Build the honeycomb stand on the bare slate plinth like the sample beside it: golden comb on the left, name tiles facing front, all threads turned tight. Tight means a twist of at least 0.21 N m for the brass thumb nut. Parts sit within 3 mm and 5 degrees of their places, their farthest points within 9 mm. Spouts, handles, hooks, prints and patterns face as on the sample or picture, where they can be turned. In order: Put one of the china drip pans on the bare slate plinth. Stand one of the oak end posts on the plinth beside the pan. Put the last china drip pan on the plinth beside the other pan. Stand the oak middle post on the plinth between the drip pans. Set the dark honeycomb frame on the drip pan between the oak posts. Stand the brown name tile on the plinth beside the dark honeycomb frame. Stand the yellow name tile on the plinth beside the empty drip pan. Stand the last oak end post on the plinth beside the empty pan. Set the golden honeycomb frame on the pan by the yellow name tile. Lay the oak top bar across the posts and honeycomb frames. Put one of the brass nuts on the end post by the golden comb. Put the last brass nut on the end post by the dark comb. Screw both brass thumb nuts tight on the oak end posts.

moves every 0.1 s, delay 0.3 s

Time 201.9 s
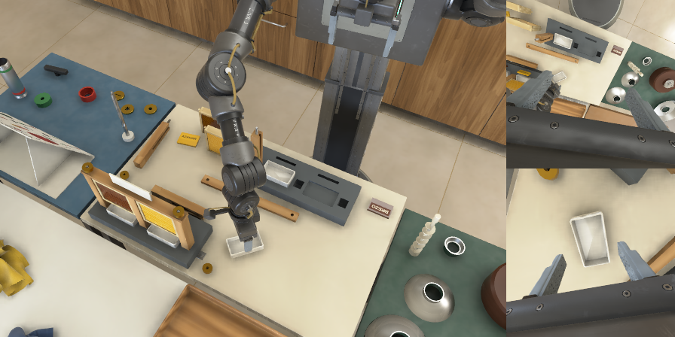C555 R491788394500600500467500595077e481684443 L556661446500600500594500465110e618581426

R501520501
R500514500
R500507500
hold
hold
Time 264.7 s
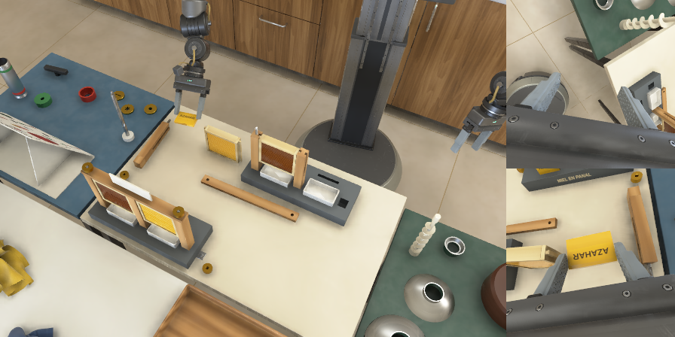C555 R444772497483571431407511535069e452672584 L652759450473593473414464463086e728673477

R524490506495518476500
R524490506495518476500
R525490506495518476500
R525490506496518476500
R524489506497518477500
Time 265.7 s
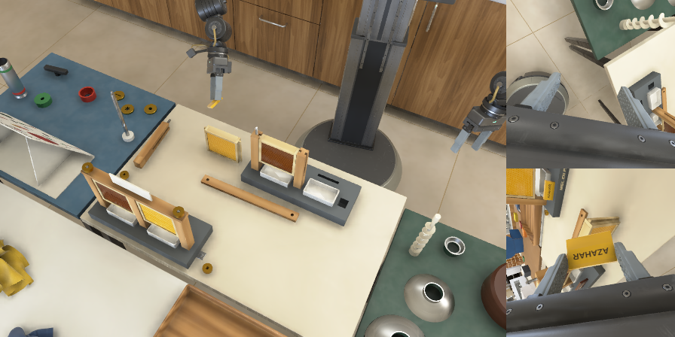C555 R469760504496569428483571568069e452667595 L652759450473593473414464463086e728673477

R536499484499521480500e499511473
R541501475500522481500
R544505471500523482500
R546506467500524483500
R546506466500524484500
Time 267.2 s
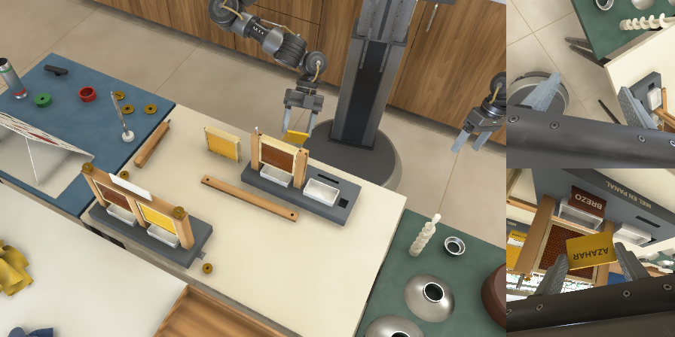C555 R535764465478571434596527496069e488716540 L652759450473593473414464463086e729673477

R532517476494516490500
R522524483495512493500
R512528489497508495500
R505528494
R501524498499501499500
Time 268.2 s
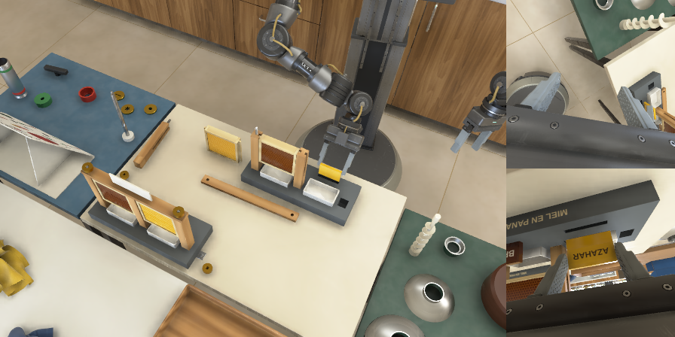C555 R558784449467571437588500453069e514718521 L652759450473593473414464463086e728673477

R500500500
hold
R499502501
R500503501
R500503501
R500503500
R500505500
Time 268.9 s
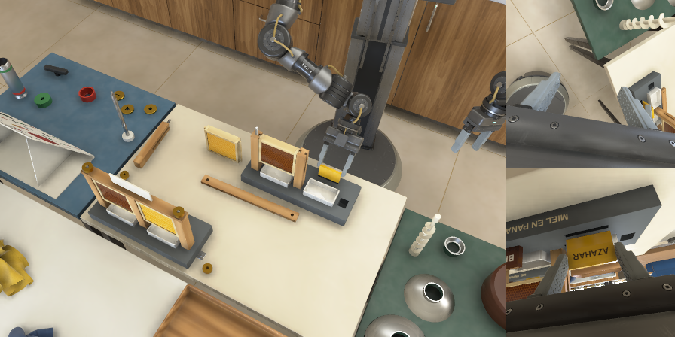C555 R558785449467571437589500453069e514718521 L652759450473593473414464463086e729673477

R500505500
R500505501
R500499500
hold
hold
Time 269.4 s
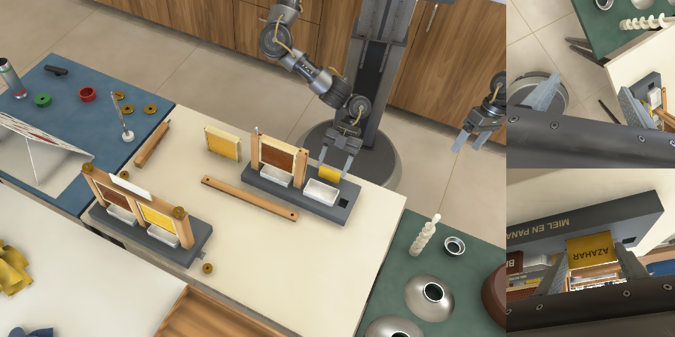C555 R558787449467570437588499453069e515718521 L652759450473593473414464463086e728673477

R500500501
hold
hold
hold
R500498500
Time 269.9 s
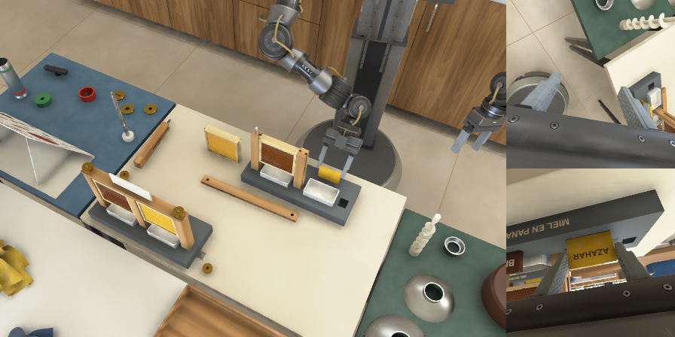C555 R558787449467571437589500453069e515718521 L652759450473593473414464463086e728673477

hold
R500498501
hold
R499502500
R499505500
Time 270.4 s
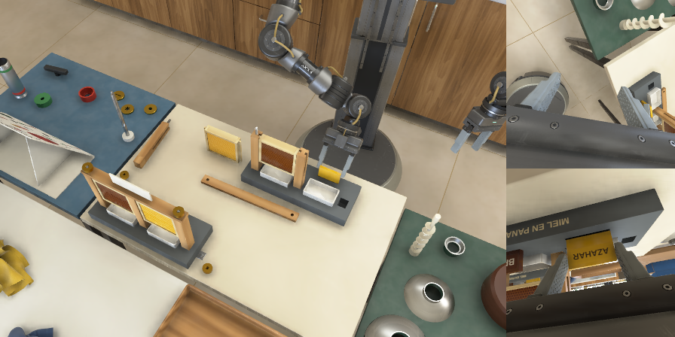C555 R558786449467571437589500453069e514718521 L652759450473593473414464463086e728673477

R500505500
R500504500
R500504500
R500504500
R500504500
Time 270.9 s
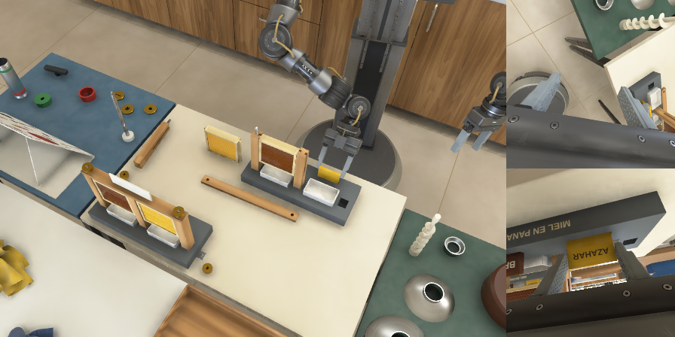C555 R558788449467571437589500453069e515718521 L652759450473593473414464463086e728673477

R500503500
hold
R500500500
hold
hold
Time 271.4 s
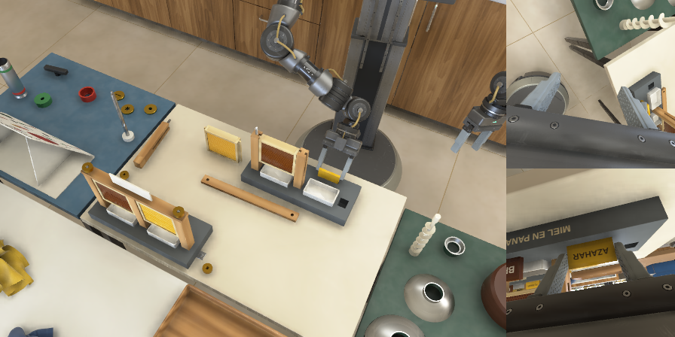C555 R558789449467570437589500453069e516718521 L652759450473593473414464463086e728673477

hold
hold
hold
R500500500500500500517
hold
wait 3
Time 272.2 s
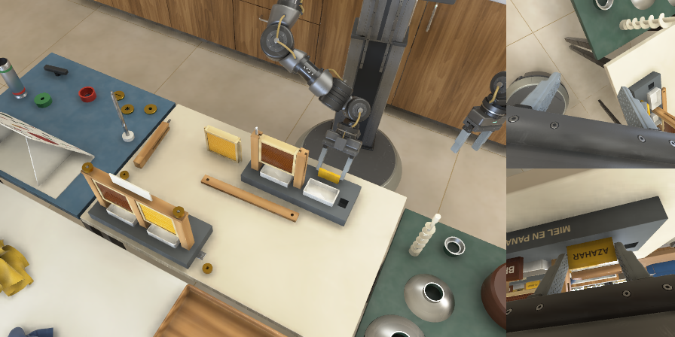C555 R558789449467571437589500454069e516719521 L652759450473593473414464463086e728673477

hold
R500498501
R501496504
R501493507
R500489511
R496485514501499499500
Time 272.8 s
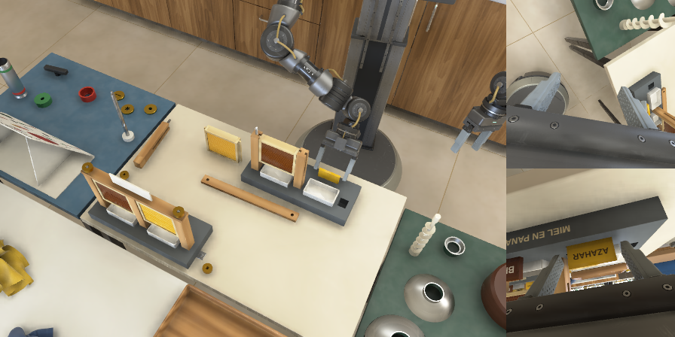C555 R558789449467571437589500454086e515719521 L652759450473593473414464463086e728673477

R488481519501499498500
R477479522501498497464
R466478523501497495500
R458478524502497494500
R454478524502497494500
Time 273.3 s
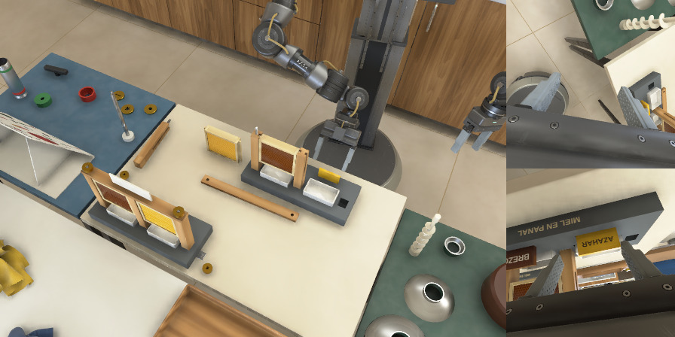C555 R555781457470572438589498455086e504719529 L652759450473593473414464463086e729673477

R453481523502497496500e473511558
R449483523501498497500e480509556
R447486521501499498500e483504547
R445490520502499499500e478492538
R444494518e472480532
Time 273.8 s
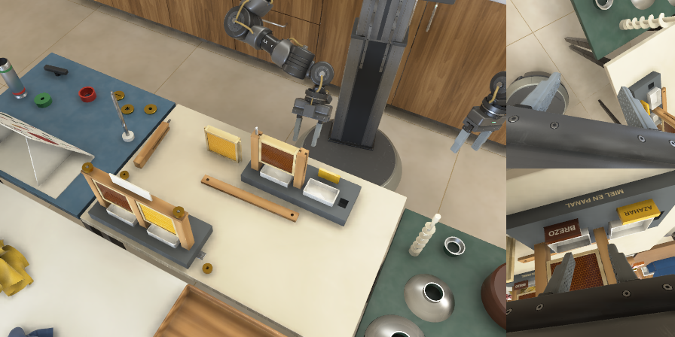C555 R532770469480576439591491460050e486724557 L652759450473593473414464463086e729673477

R442496518502500501500e468473530
R443497518502500501500e470471528
R443497518502500501500e472469529
R443497518e475468529
R443496518501500501500
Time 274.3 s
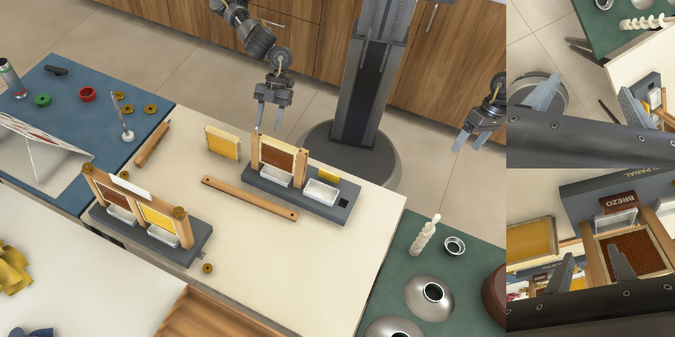C555 R502766479481578441592492461050e472714575 L652759450473593473414464463086e729673477

R444497518502500501500
R444497517502500501500
R443497517501500502500
R444497518501500502500
R444496518502500501500
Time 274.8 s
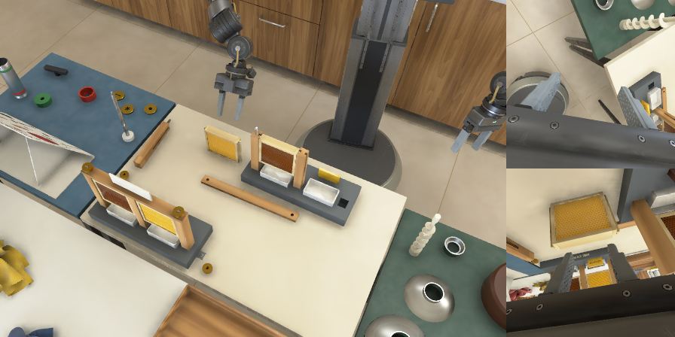C555 R471764488481580443592494461050e460697589 L652759450473593473414464463086e729673477

R442496518502500501500
R444497517
R445499517501500501500
R451504516502499501500
R459511513
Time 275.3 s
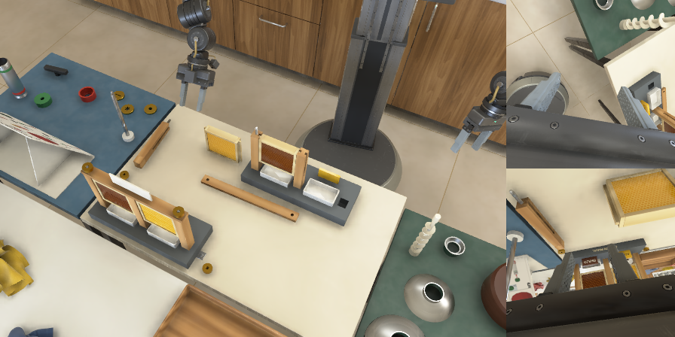C555 R441763497479581445592497461050e456685595 L652759450473593473414464463086e729673477

R470522509501500501500
R480531506
R490536503
R496536501
R500531500
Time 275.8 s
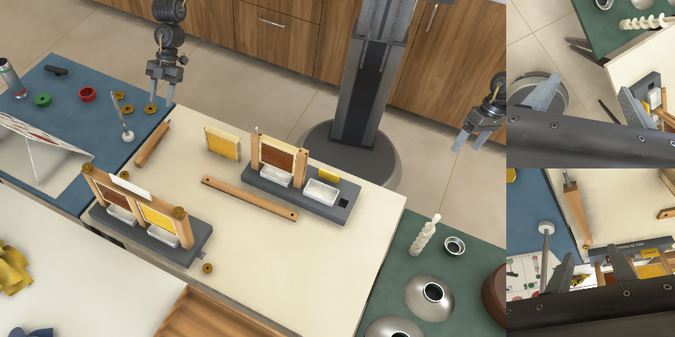C555 R418769504479582447592499462050e457688593 L652759450473593473414464463086e729673477

R501523500e505512491
R500513500
R500505501
R501501500
hold
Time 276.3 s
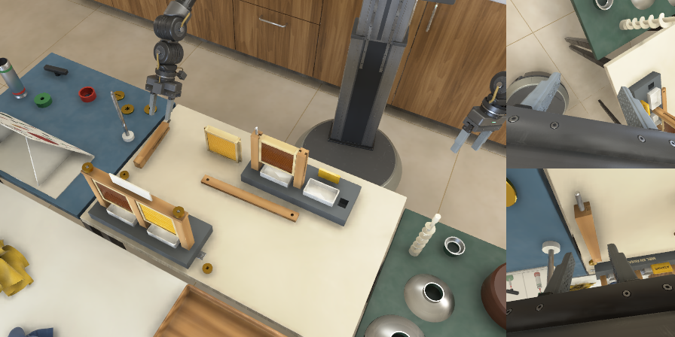C555 R417785504479582447592499462050e460697588 L652759450473593473414464463086e729673477

hold
hold
R499504499
R499510497
R498517495
R497522494
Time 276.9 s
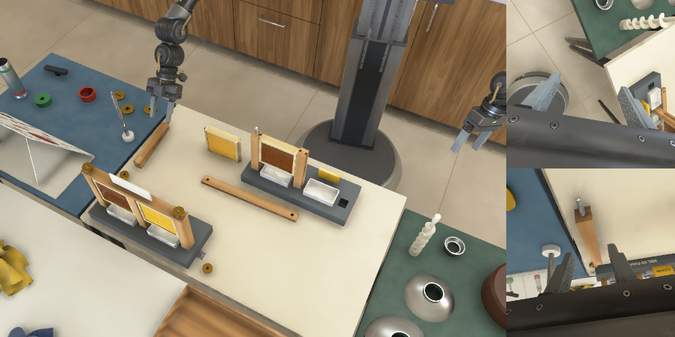C555 R417786504478582447592500462050e461698587 L652759450473593473414464463086e729673477

R497526493
R497525493501501501500
R498519495
R499512497
R499505499
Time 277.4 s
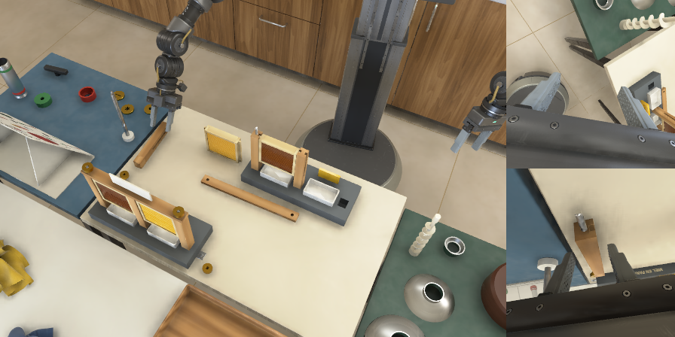C555 R415798501478582447592500461050e466706577 L652759450473593473414465463086e729673477

R499502500
hold
R500500500500500500460
R500500500500500500460
R500500500500500500460
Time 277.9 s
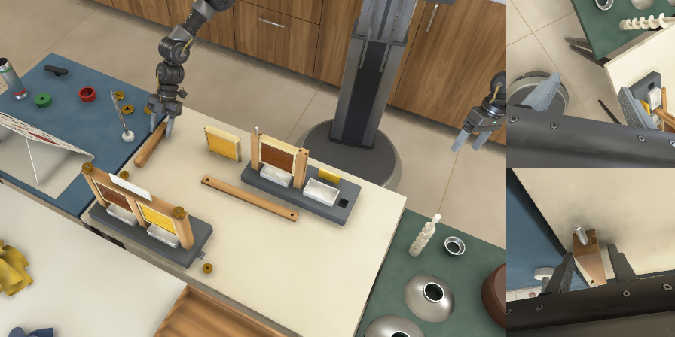C555 R415801500477582447592500461050e468708572 L652759450473593473414464463086e729673477

R501499500500500500460
R501499500500500500470
hold
hold
hold
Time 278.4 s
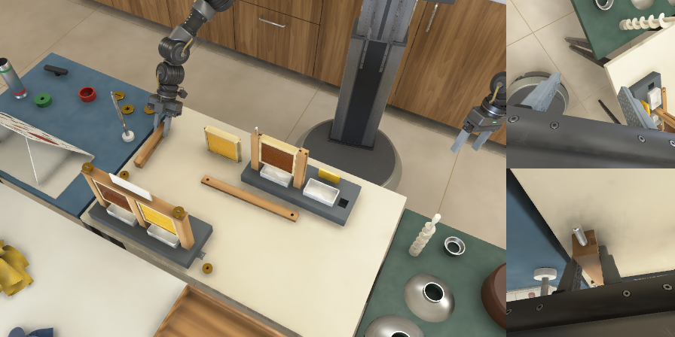C555 R415801500477582448592500461026e468708573 L652759450473593473414464463086e729673477

R500496500
R500491500
R501485500500499501500
R504480498500497502500
R510474492501494504500
R517470487502491507500
R526468480503486511500
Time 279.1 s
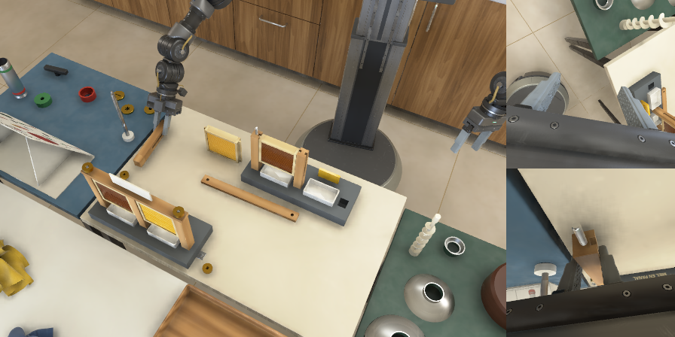C555 R416797500477582448592501462025e465705577 L652759450473593473414465463086e729673477

R533467474504482514500
R537468470505480516500
R539468468506479516500
R540468468507479517500
R539468468507479517500
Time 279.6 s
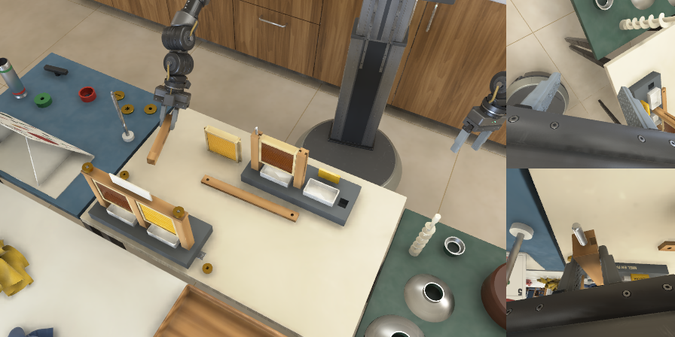C555 R428781490474581447597521485025e461698582 L652759450473593473414464463086e729673477

R540467468506478517500e499494478
R540468468507479517500e501495473
R540468468507479518500e503496469
R540467468507479518500
R540467468508480517500
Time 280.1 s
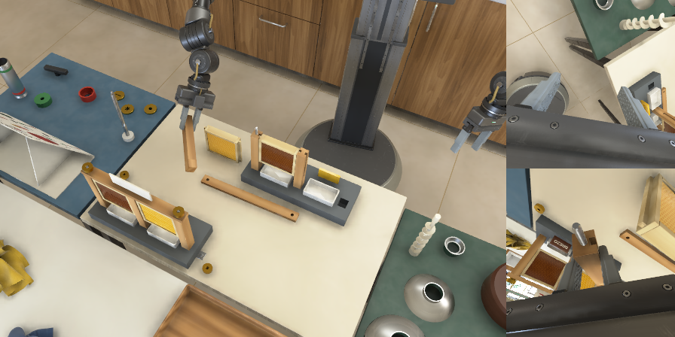C555 R449764473470578445583550527025e460694572 L652759450473593473414465463086e728673477

R540468468508480517500
R540468468508480518500
R539468468508480518500
R540467468509480518500
R540468469509481517500e524477445
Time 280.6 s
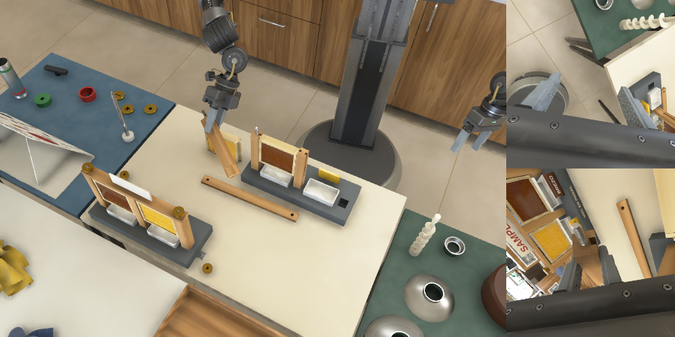C555 R471746456466576444546565560025e466693550 L652759450473593473414465463086e728673477

R541469469509481517500e525460444
R542471470509481518500e525451447
R542479474509482517500e530455453
R545488478508482516500e534460459
R548499483507482515500e534469465
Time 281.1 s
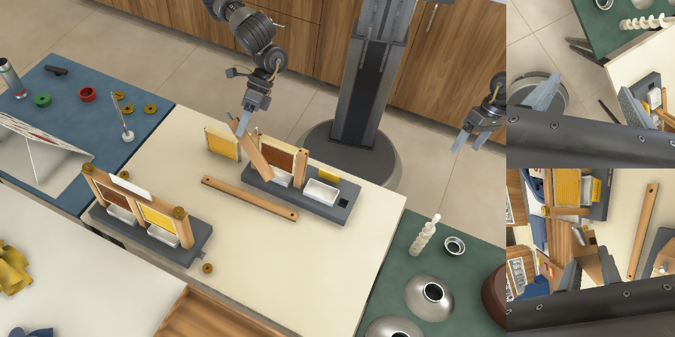C555 R493729440462572443497561579025e478677521 L652759450473593473414465463086e728673477

R552509488506482515500e541474467
R553517491505482515500e543487471
R554520492504483515500e545500474
R555523493504483515500
R556523494505483516500
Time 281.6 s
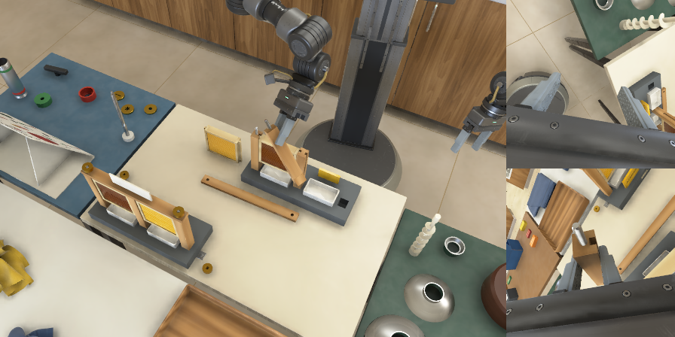C555 R519728430460568439454543578025e499662502 L652759450473593473414465463086e728673477

R556523494505483516500
R554523494504484516500
R549524494503486515500
R542524495503488513500
R530522496502492509500
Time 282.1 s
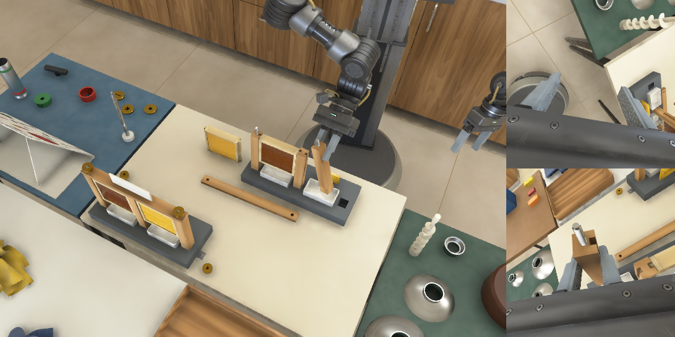C555 R548740426461562432423518561025e526669493 L652759450473593473414465463086e728673477

R521521498501494506500
R510516500
R503511501
R500505500501500500500
R500502500
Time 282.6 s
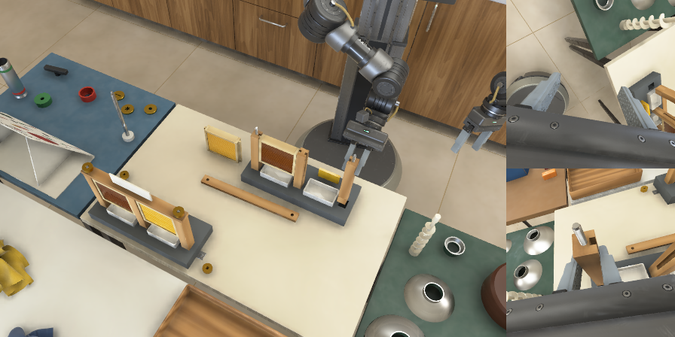C555 R566752424462557427412500547025e543676492 L652759450473593473414464463086e728673477

R500500500500500500500
hold
hold
R499501501
R499502501
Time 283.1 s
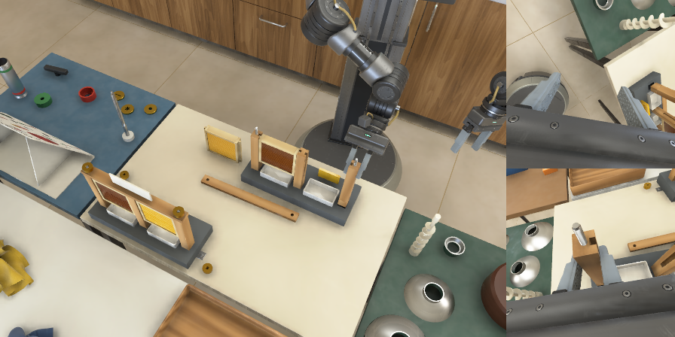C555 R566755424462557427411500547025e544677492 L652759450473593473414464463086e728673477

R500503501
R500503501
R500504501
R500505501
R500505500
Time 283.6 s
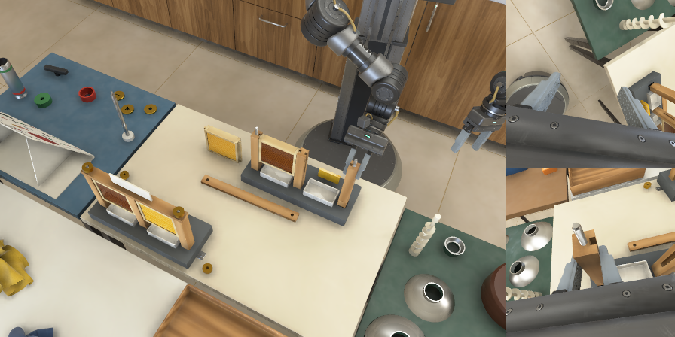C555 R566756424462557427412500547025e544678493 L652759450473593473414464463086e729673477

R500505500
R499506500
R499507500
R499508500
R499509500
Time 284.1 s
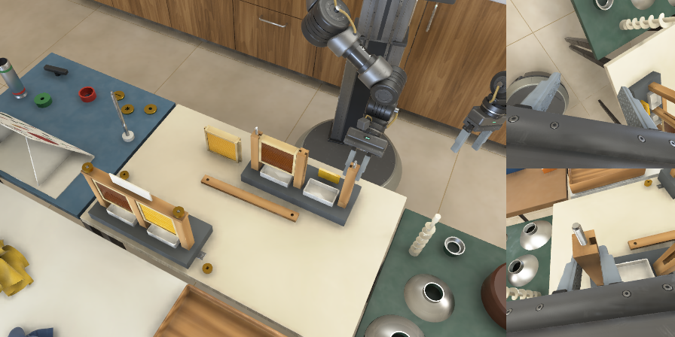C555 R566758425462557427411500547025e544680493 L652759450473592473414464463086e729673477

R499510499
R499510499
R499510500
R499510500
R499510500
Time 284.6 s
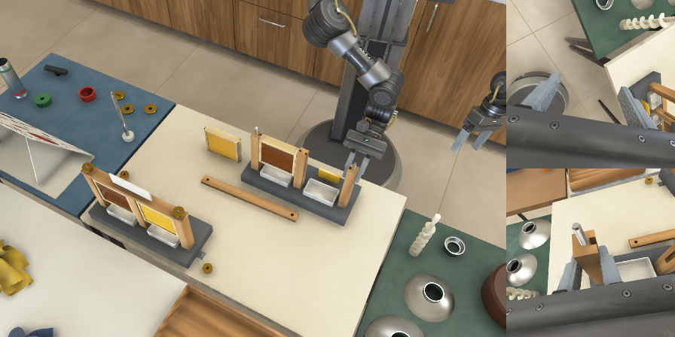C555 R566761425462557427412500547025e545681494 L652759450473592473414464463086e729673477

R499510499e497509503
R499510499
R499510500
R499510500
R500501499
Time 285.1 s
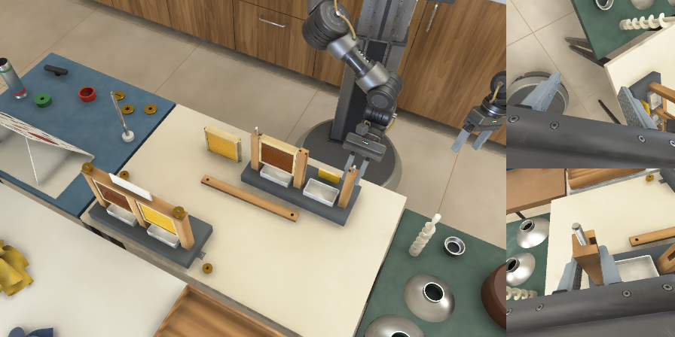C555 R566764425462557427412500547026e545684494 L652758450473592473414464463086e728673477

hold
R499501499
hold
hold
hold
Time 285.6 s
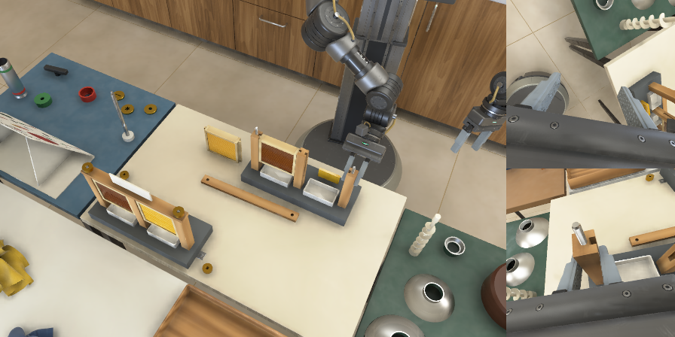C555 R566764424462557428412500547025e545684494 L652759450473593473414464463086e728673477

R500501500500500500525
R500501500501500500500
hold
hold
hold
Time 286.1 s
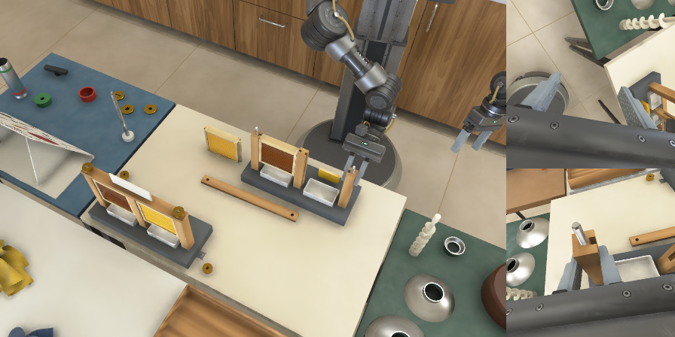C555 R566764425462557427411500547032e545684494 L652759450473593473414464463086e729673477

hold
R500499501
R501498503
R503495506
R505492511
R506489516
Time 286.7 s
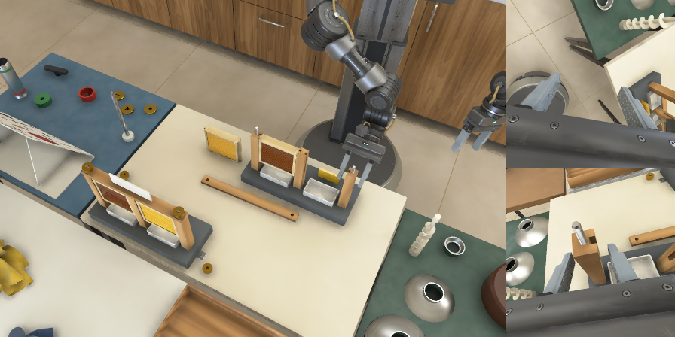C555 R566764425462557428411500547050e544684494 L652759450473593473414464463086e728673477

R503489523502498501500
R497489528505496503500
R488492532508493505500e483493499
R479495536511491507500e486475494
R469499540514489508500e484459491
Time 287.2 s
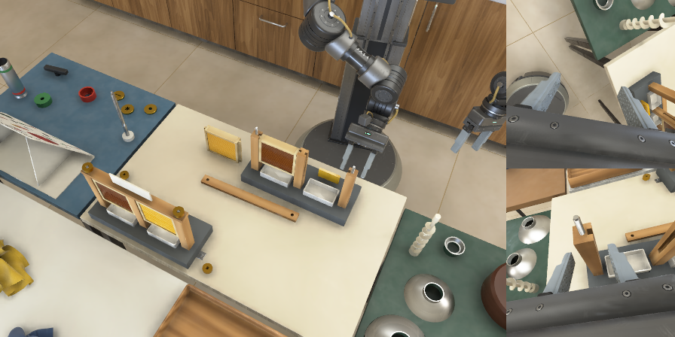C555 R568759433463559428410498544050e540684495 L652759450473593473414464463086e729673477

R462502543516487509500e481454493
R458504545517485510500e470463498
R457504545517485509500e460476505
R457504546517484508500e451483511
R458504544516483507500e443488517
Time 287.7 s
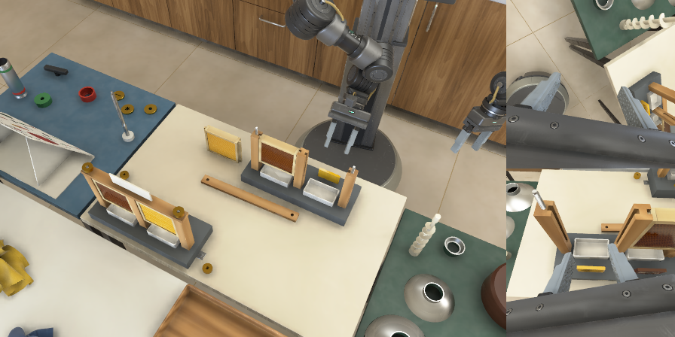C555 R554758453469569435405478522050e529667492 L652759450473593473414464463086e729673477

R457503539516482507500e435491526
R455501533517482506500e423496540
R452499524518481504500e416497555
R449498517518481503500e423496560
R447495508518480501500
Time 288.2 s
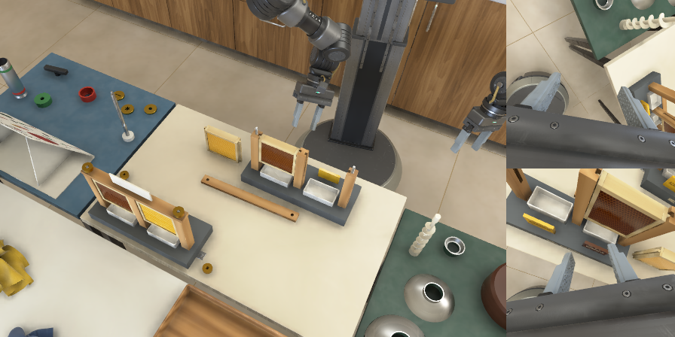C555 R531759475476582448409463484050e497661503 L652759450473593473414464463086e729673477

R445493502518480500500
R444492498518479499500
R445493498518478498500
R446495499517478497500
R449497500515480496500
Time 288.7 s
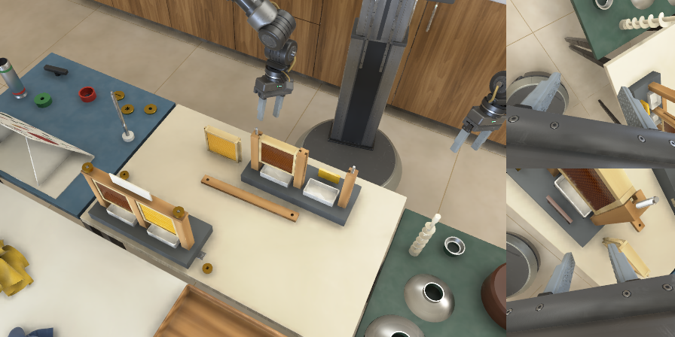C555 R503757481487595471423472442050e468655530 L652758450473593473414464463086e729673477

R457504500512483497500
R468511500510487497500e505510490
R480517499507491498500e506519490
R489520499503495499500
R495519501501498500500
